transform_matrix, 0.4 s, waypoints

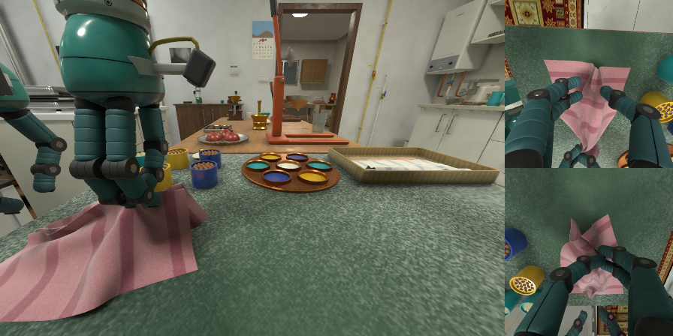R 365 116 87, 1 0 -100, -100 0 -1, 0, tips 0 13 137, 12 21 145, -12 23 145. L 359 267 80, -1 -1 -100, 100 -1 -1, 25, tips 0 25 144, 12 -19 149, -12 -16 147. Base. Head 0 22. Camera 190 0 179, 93 0 -38, 0 -100 0
right matrix: 0.005 -1.000 0.009 0.365 -1.000 -0.005 -0.001 0.116 0.001 -0.009 -1.000 0.087; gripper: 0.000; thumb: 0.000 0.013 0.137; index: 0.012 0.021 0.145; middle: -0.012 0.023 0.145
left matrix: 0.008 1.000 -0.008 0.359 1.000 -0.009 -0.012 0.267 -0.012 -0.008 -1.000 0.080; gripper: 0.025; thumb: 0.000 0.025 0.144; index: 0.012 -0.019 0.149; middle: -0.012 -0.016 0.147
base: 0.000 0.000 0.000
head: -0.002 0.385

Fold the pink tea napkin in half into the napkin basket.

right matrix: 0.007 -1.000 0.010 0.365 -1.000 -0.007 0.001 0.116 0.000 -0.010 -1.000 0.087; thumb: 0.000 0.026 0.126; index: 0.012 0.000 0.137; middle: -0.012 0.003 0.138
left matrix: 0.007 1.000 -0.008 0.363 1.000 -0.008 -0.012 0.265 -0.012 -0.008 -1.000 0.060; gripper: 0.034; thumb: 0.000 0.027 0.145; index: 0.012 -0.026 0.147; middle: -0.012 -0.023 0.146
head: 0.000 0.383
